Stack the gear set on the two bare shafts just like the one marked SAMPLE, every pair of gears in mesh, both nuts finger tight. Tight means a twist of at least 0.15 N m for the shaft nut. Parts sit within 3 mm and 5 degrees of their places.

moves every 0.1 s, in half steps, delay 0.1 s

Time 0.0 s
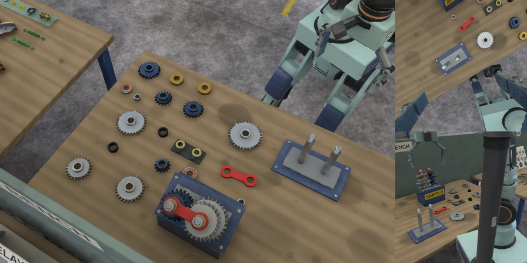C558 R583679402500600500433499574138e612610485

hold
B500499502
B501496506
B501492511
B502487517
B502483523
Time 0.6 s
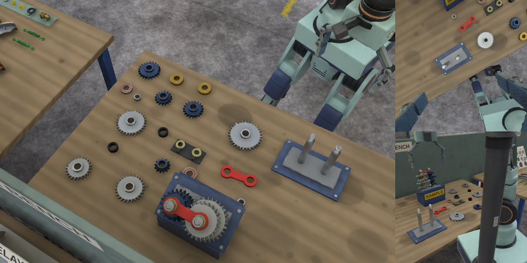C558 R584679402500600500431499573138e611610486

B503480529
B504477534
B505474538
B505471542
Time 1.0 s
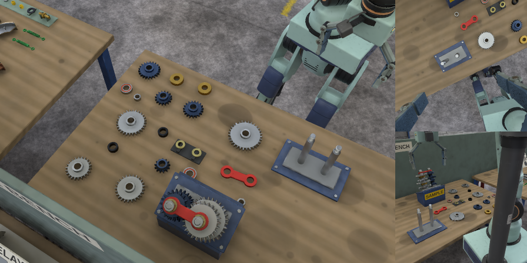C558 R586679404499600500426499567138e606610490

B506468546
B506466549
B506465551
B507463553
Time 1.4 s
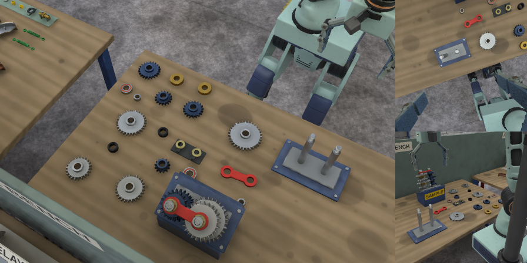C558 R588679409499600500416499554138e593610498

B507463554
B507463554
B507463554
B507463553
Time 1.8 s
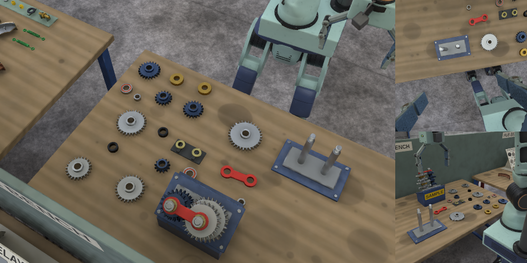C558 R590679414499600500409499541138e584610502

B507464551
B506466550
B506467548
B505470544
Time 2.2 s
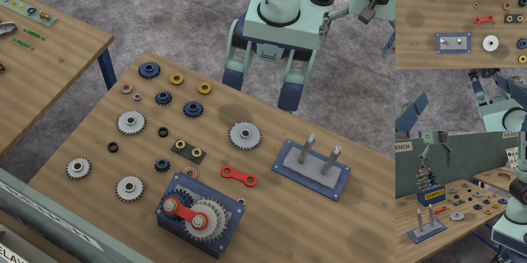C558 R592679421499600500403499525138e569610506

B505472540
B504475536
B504478532
B503482526
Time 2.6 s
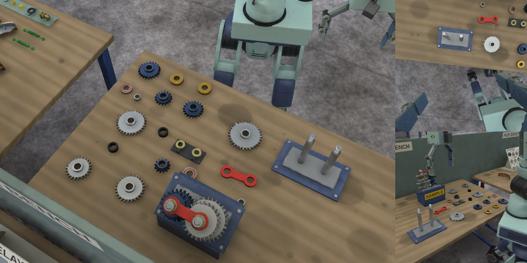C558 R592679425499600500401499513138e559610507

B502486521
B502490515
B501493509
hold
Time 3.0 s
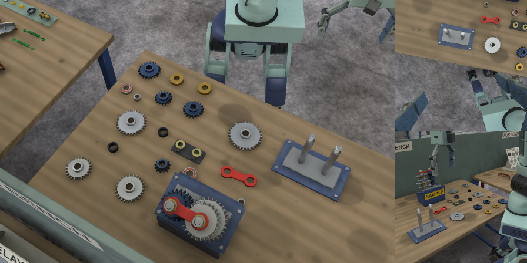C558 R592679427499600500400499507138e555610507

hold
hold
hold
hold
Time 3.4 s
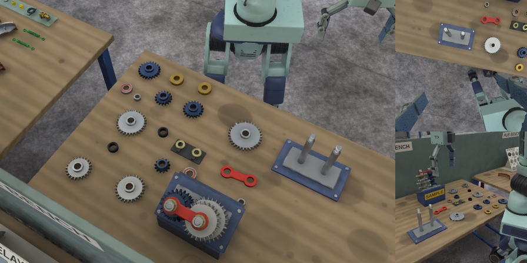C558 R592679427499600500400499507138e555610507

hold
hold
R487498486498502501460
R471500470494504502460
R456524452492506503460
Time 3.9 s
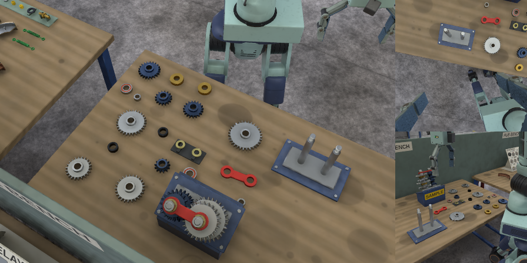C558 R591679426499600499400499507138e555610507

R447550444490508501460
R444562443488510502460
R442564448489508504460
R437566452491508503466
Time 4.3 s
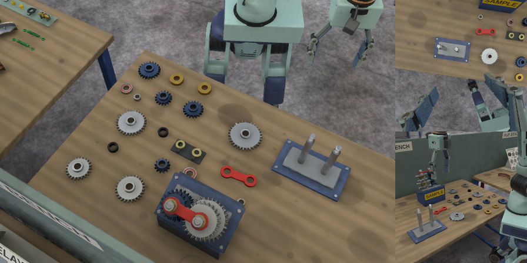C558 R578689414497600492401498514086e556611503

R435568459490506501500
R431566467488506502500
R429566472488508502500
R427568472487510505500
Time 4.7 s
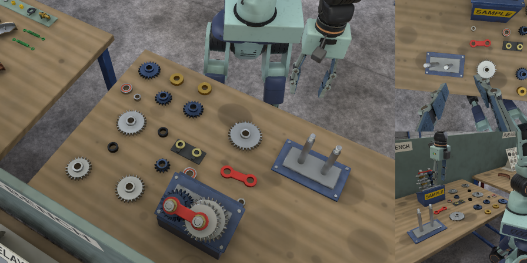C558 R564704405495599485402498519060e556612499

R428566476487510505500
R428566481486510503500
R424566482486510503500
R424566482487510505500
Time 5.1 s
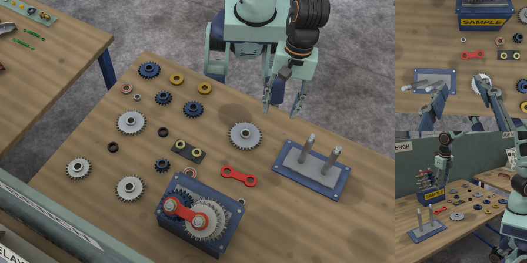C558 R550717401492597478403497526060e556613496

R425566484487510505500
R423566486488508502500
R423566486488508502500
R421568487489510504500
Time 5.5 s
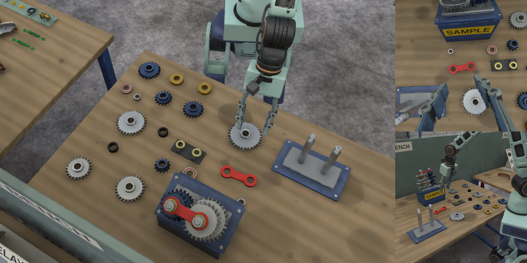C558 R531733397487594469406498533060e555616486

R423568486489510504500
R425564486489508504500
R423564486488508502500
R425564486488508502500
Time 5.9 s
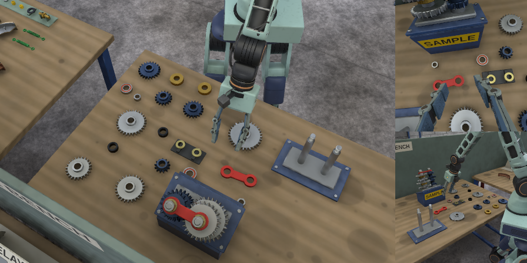C558 R514748394483591463408499540060e548621474

R425562484489508504500
R435554482
R443546482
R452538483497500499500
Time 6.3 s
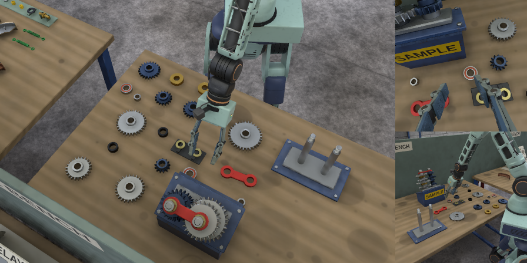C558 R500760391479589459410499544060e537626467

R461530486
R478516493
R495504498
hold
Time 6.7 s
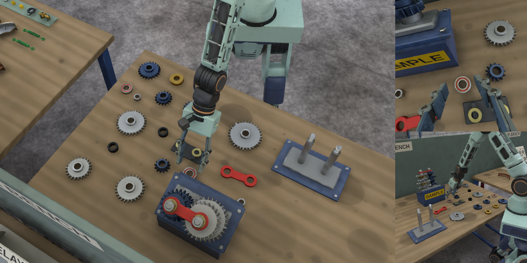C558 R491766388480588458410500544060e527632463

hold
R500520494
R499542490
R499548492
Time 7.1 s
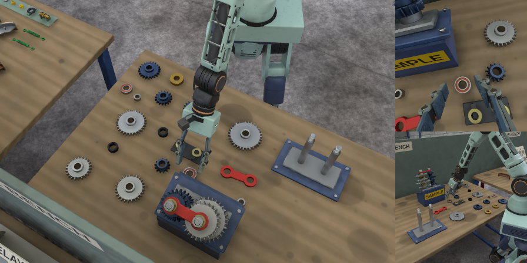C558 R492768388480588458410500544060e527633462

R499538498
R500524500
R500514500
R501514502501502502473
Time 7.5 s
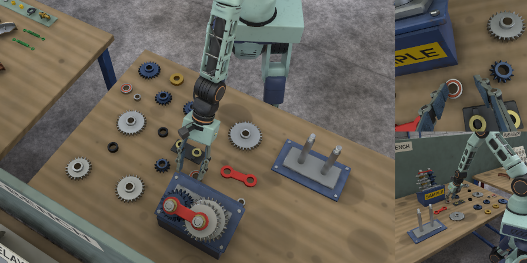C558 R492775386480588457410501544060e523638458

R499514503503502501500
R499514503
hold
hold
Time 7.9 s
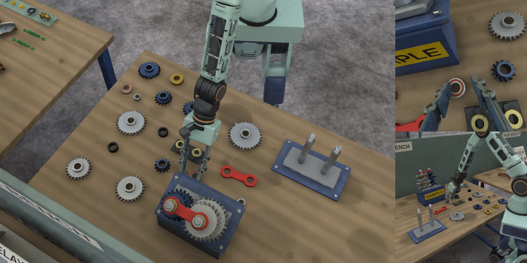C558 R492775386480588457410501544039e523638458

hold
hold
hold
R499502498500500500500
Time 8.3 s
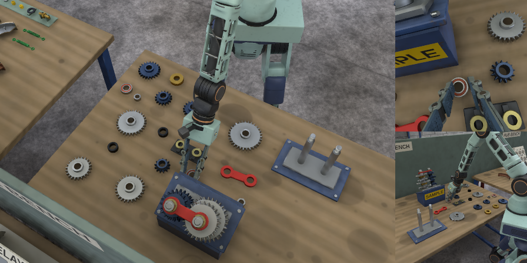C558 R492775386480588456410501544033e523638458

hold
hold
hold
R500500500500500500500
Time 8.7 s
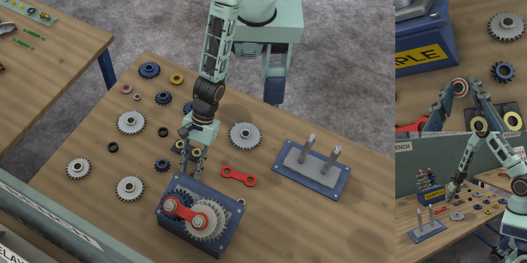C558 R491775386480588456410502544033e522638458

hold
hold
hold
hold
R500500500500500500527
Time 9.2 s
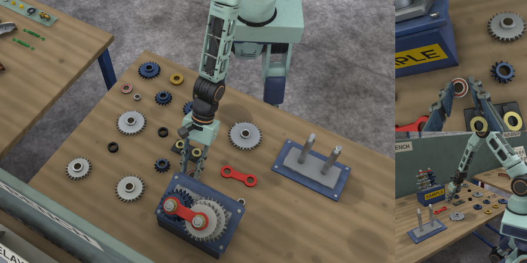C558 R491775386480588456410502544033e522638458

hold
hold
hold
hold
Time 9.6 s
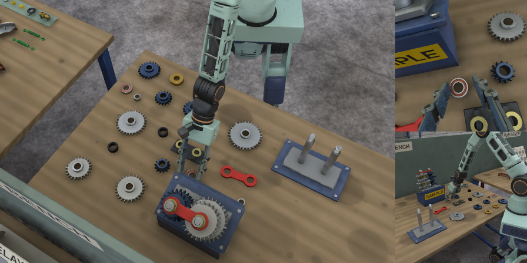C558 R491775386480588456410502544060e522638458

hold
R501492502503500501500
R500478506505500502500
R502466506
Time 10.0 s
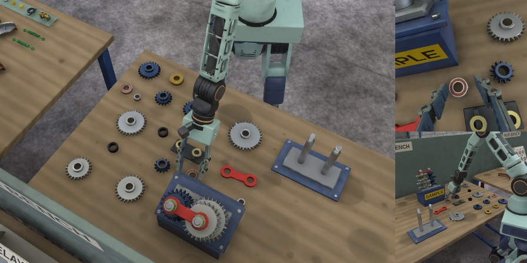C558 R491774386480588457410501544060e523637458

R501460504
R498468501
hold
R499498498
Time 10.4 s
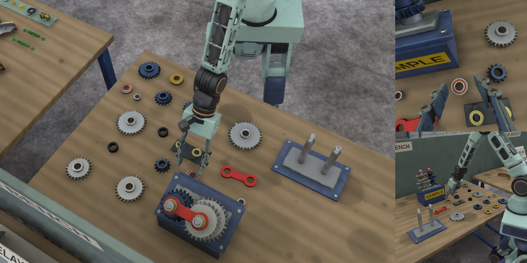C558 R491766387479588458410500544060e528632462

hold
hold
R509520495
R518542490
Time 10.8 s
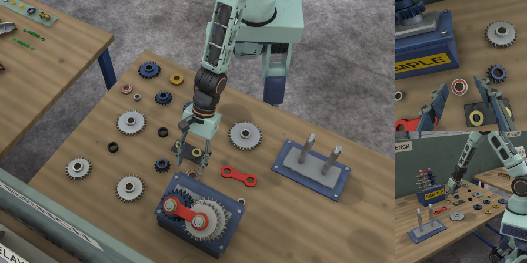C558 R492768386479588458410500544060e528633461

R514546491
R503538497
R498524501
R500516500
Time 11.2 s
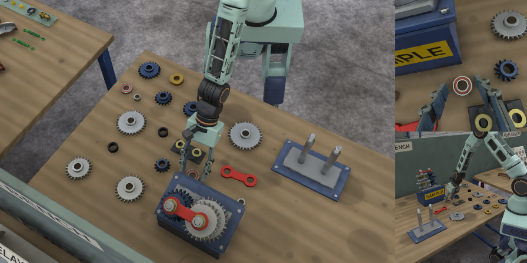C558 R494776385479588458410500544060e527638456

hold
R500502500
hold
R500500500500500500473
